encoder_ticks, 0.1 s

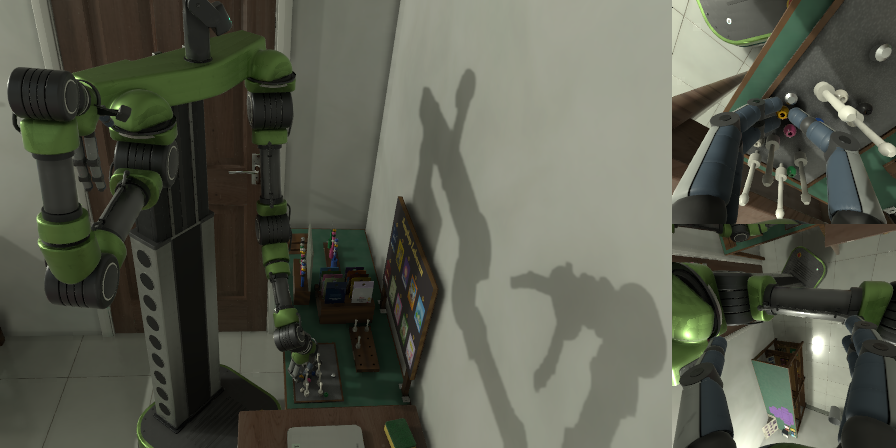R joints 58 78 110 4 108 -3, 188 -404 1668, -23 36 -90, 56 -71 -42, 126, tips 0 -75 146, 12 74 147, -12 74 147. L joints -39 8 52 -36 -80 -55, 376 59 742, -4 0 -100, 28 96 -1, 7, tips 0 13 146, 12 -11 147, -12 -11 147. Torso joints 797. Base. Camera 1021 -940 2165, -42 71 -56, 83 55 9
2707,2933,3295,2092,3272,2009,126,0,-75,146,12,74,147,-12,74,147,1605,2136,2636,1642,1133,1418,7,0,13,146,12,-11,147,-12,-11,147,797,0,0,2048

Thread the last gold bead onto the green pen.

2707,2933,3293,2092,3273,2009,126,0,-75,146,12,74,147,-12,74,147,1605,2138,2631,1644,1136,1418,0,0,10,145,12,-8,147,-12,-8,147,797,0,0,2048
